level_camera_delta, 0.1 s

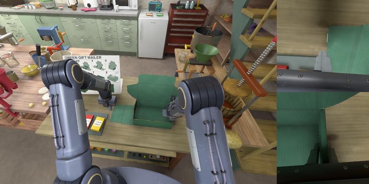R 220 715 460, 17 88 44, 98 -15 -10, 18. L -196 702 501, 0 100 -1, 99 0 -15, 0. Base. Head 11 47. Camera 740, 0 73 69, 100 0 0

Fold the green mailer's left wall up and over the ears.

R495512501501499500497 L495512501500496501500 B500500500
